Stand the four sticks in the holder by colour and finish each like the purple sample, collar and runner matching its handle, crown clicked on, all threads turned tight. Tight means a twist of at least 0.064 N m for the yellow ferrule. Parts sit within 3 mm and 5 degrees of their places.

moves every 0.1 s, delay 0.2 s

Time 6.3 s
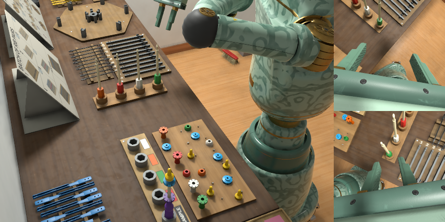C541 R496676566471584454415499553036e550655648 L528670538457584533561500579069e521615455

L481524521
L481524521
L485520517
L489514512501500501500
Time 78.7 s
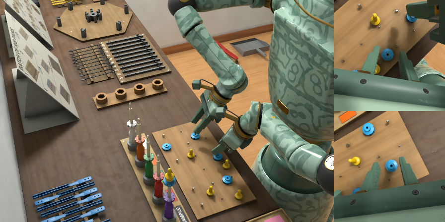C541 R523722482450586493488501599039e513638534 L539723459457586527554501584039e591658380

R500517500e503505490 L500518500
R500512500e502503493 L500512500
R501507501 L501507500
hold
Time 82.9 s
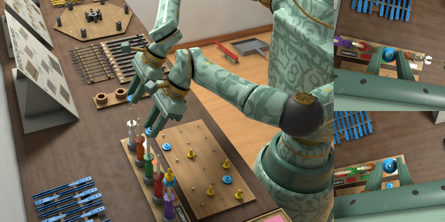C541 R472681470453586482462499593028e514613548 L487681434454586480460500592028e568633399

R500505501 L500505500
R501505500 L501505500
R501503500 L501503500
L501501500
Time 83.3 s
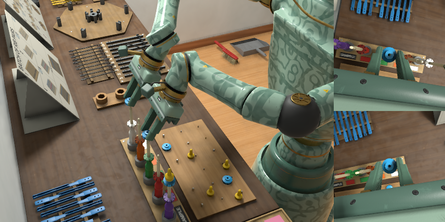C541 R472684470453586481462499593028e513614547 L486684434454586480460500592028e568634400

hold
hold
R500506500 L500506500
R500512500 L500512500
R500512500 L501511500
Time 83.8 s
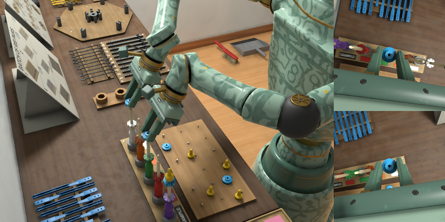C541 R472684470453586481462499593028e513615547 L486684434453586480460500592028e568635400

R501508500 L501508500
R502507500 L501507501
R501510500 L501510501
hold
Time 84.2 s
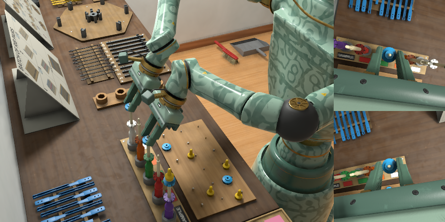C541 R472688470452586481462499593028e512617547 L487688434453586480460500592028e568637400

L499509499
R499505501 L499505499
R499501501 L499501499
R499500500 L499500499
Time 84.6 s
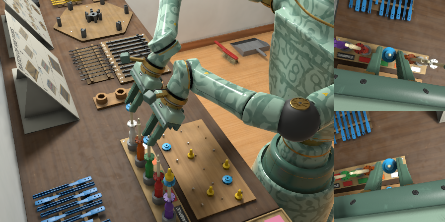C541 R472688470452585481462499593028e512617547 L487688434452586479460500592028e568637399

L500500500
hold
hold
R501500501500500499511 L500500500500500500511
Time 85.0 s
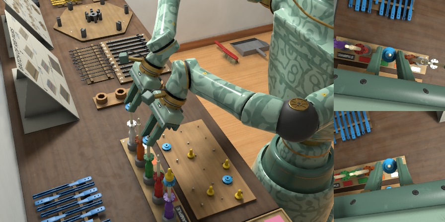C541 R472688470453586481462499593028e512617547 L486688434453586480460500592028e568637399

hold
hold
hold
L501498501
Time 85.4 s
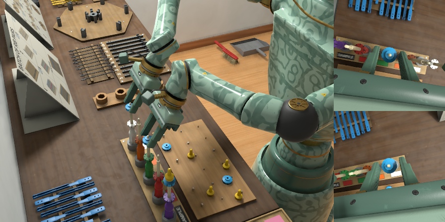C541 R472689470453586481462500593039e512617547 L486689434453586480460500592039e568637400

R500499500 L504494501
R501498500 L508491502
R503494501 L517492505
R507491503 L527497507
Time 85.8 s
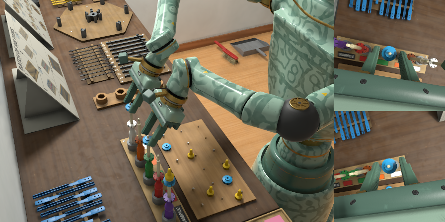C541 R472688470453586481462500593039e512617547 L488686434453586480460500592039e569636399

R518493506500505500500e503488503 L537508505
R528501508500510500500e503489496 L543520502
R534517505501514500500 L545528500
R535534503501516500500 L544532499
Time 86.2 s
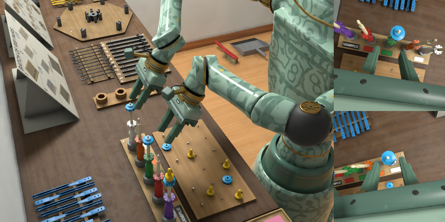C541 R479686472452586484469500595039e514613548 L503689437453586480460500592039e574635392

R529543500500517500500 L541532498
R524547498500518500500 L542532498
R521548496500517500500 L542531498
R519547495500516500500 L542532498
